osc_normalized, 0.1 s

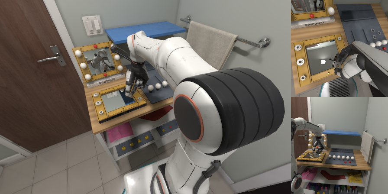R 528 49 113, -28 44 -86, 71 -50 -49, 26, tips 20 42 176, 33 89 177, 9 90 177, -15 61 79, -31 59 72. Base. Head -20 45. Camera 18 129 584, 67 -24 -71, -34 -94 0

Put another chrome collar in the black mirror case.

[0.001, 0.050, 0.003, 0.003, -0.045, 0.110, 0.84, 0.000, 0.000, 0.000, 0.000, 0.000, 0.000, 0.000, 0.000, 0.000, 0.000, 0.000, 0.000, 0.000, 0.000, 0.000, 0.000, 0.000, 0.000, 0.000, 0.000]
